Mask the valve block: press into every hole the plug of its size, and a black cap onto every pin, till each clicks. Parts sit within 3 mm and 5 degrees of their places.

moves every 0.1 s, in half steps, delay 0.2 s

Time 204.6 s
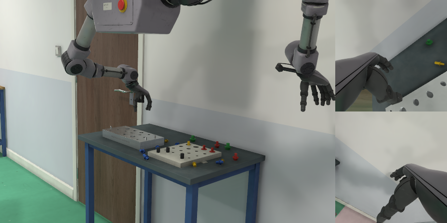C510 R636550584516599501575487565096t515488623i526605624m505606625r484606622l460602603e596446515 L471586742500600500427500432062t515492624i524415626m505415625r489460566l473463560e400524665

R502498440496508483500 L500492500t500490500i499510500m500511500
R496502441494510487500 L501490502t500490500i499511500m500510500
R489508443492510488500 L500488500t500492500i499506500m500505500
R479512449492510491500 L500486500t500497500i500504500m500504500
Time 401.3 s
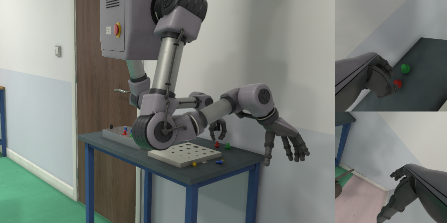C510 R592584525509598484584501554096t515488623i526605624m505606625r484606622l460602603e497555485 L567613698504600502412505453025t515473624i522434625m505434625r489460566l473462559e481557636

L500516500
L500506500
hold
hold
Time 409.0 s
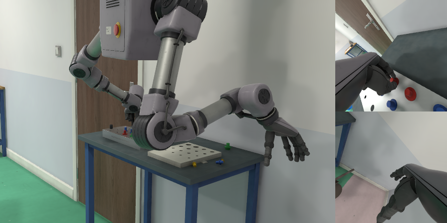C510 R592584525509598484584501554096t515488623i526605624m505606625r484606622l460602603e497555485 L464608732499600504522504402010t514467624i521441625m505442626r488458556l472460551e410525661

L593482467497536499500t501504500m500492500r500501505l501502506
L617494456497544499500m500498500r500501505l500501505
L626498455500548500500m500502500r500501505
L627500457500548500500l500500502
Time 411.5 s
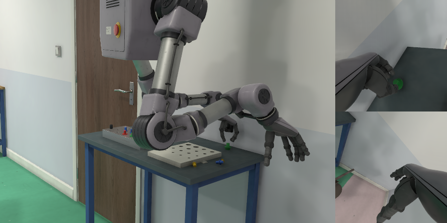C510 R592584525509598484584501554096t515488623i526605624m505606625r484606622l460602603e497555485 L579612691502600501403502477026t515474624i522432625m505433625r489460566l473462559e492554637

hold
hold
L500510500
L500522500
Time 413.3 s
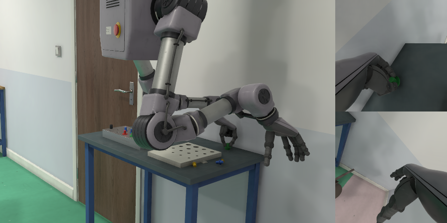C510 R592584525509598484584501554096t515488623i526605624m505606625r484606622l460602603e497555485 L579617692502600501403502478012t515468624i521441626m505441625r489460566l473462559e493553638

Li500500499m500505500
Lt501489497i499507498m500503498r500500499l500500499
Lt502479493i499511497m500506496r500500497l500500497
L500496500
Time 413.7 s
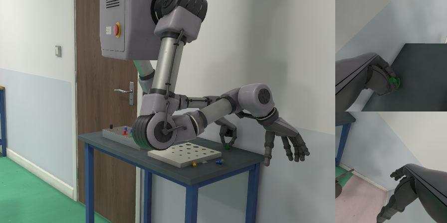C510 R592584525509598484584501554096t515488623i526605624m505606625r484606622l460602603e497555485 L579617692502600501403502478010t515468624i521443625m505444625r489460566l473462559e493553638

L492478503500496500500t502480493i499511496m500507496r500500497l500500498
L484456508500492500500r500500497l500500498
L468436513500486500500l500500498
L454428517500478500500t503479492i499512495m500508496r500500497l500500498
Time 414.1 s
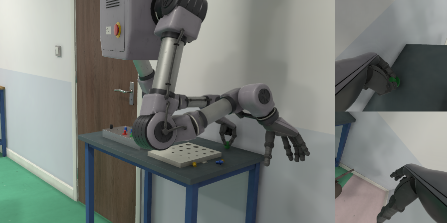C510 R592584525509598484584501554096t515488623i526605624m505606625r484606622l460602603e497555485 L577613692502600501403503475008t515466624i521443625m505443624r489460562l473462556e490554637

L431436525500466500500t503477491i499514495m500509496l500499498
L411458535500458500500t503474489i499515494m500511495r500499497l500499498
L394474542500450500500t504473489i499516494l500499498
L386484544498446501500i499516493r500499498l500499498
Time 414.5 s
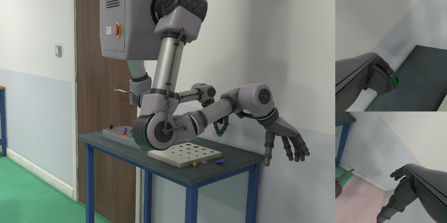C510 R592584525509598484584501554096t515488623i526605624m505606625r484606622l460602603e498555485 L564600697503600502411503455007t515465624i521443626m505443625r488459558l473462553e477558637

L388492543498446501500r500499498
L383498547500444500500
L381500548501444502500
L381500548501444502500
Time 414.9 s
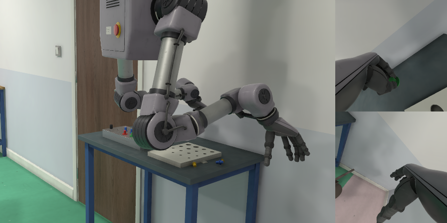C510 R592584525509598484584501554096t515488623i526605624m505606625r484606622l460602603e498555485 L538598708502600502439503421007t515465624i521443625m505443625r488458556l472461551e457558640

L381500548500442500500
L381502548500442500500
L379500549501442502500
L383500547501444502500
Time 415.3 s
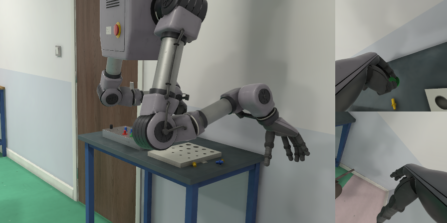C510 R592584525509598484584501554096t515488623i526605624m505606625r484606622l460602603e498555485 L516598717501600503471503404007t515465624i521443625m505443625r488458556l472461551e439552647

L378500547498442501500
L378500547498442501500
L381500548501442502500t504476490i499515494m500510495r500499500l500499499
L381500548501440502500t504474489i499516493m500511494
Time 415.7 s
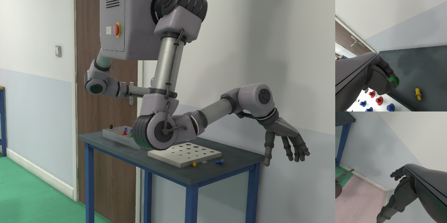C510 R592584525509598484584501554096t515488623i526605624m505606625r484606622l460602603e498555485 L491598726500600502511502401007t515465624i521443625m505443625r488458556l472461551e424539657

L383500547500442500500
L385500547498446501500
L394508542499450503500
L407520536501456502500
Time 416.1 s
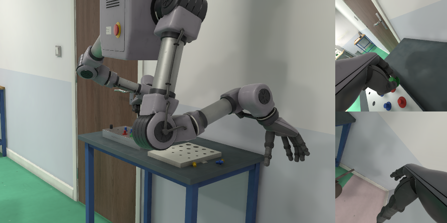C510 R592584525509598484584501554096t515488623i526605624m505606625r484606622l460602603e497555485 L464598738499600502553502415007t515465624i521443625m505443625r488457556l472460550e416524667

L439534523500470500500
L473538510500486500500
L494528502
hold
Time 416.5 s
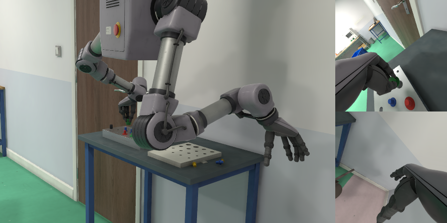C510 R592584525509598484584501554096t515488623i526605624m505606625r484606622l460602603e497555485 L453605742499600502568502427007t515465624i521443625m505443625r488457556l472460550e417524668

Lt503481493i499513495m500507497
L501500502
hold
hold
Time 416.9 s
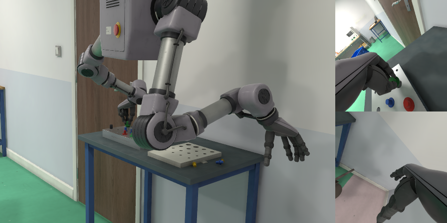C510 R592584525509598484584501554096t515488623i526605624m505606625r484606622l460602603e497555485 L453605742498600502568503427007t515466624i521443626m505443625r488457556l472460550e417526667

hold
L500504500
L503510501
L503512501
L500510500
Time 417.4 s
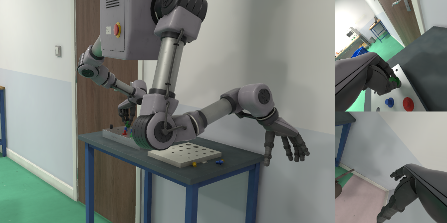C510 R592584525509598484584501554096t515488623i526605624m505606625r484606622l460602603e497555485 L453606742498600502568503427007t515466624i521443626m505443625r488457556l472460550e418528666

L498510501
L500512500
hold
hold
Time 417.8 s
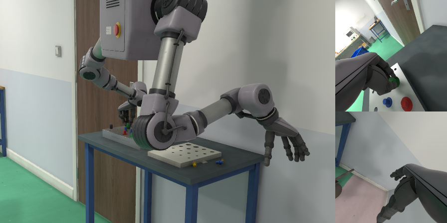C510 R592584525509598484584501554096t515488623i526605624m505606625r484606622l460602603e497555485 L453608742498600502568503427007t515466624i521443626m505443625r488457556l472460550e420530665

Lt504479492i499515494m500508496
hold
hold
hold
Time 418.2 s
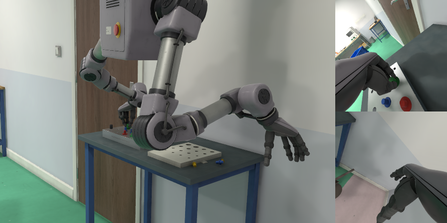C510 R592584525509598484584501554096t515488623i526605624m505606625r484606622l460602603e497555485 L453609742498600502568503427007t515465624i521443626m505443625r488457556l472460550e420531665

L500512500500498500500
L502522499
L502528496
L501530494t504478491i499516493
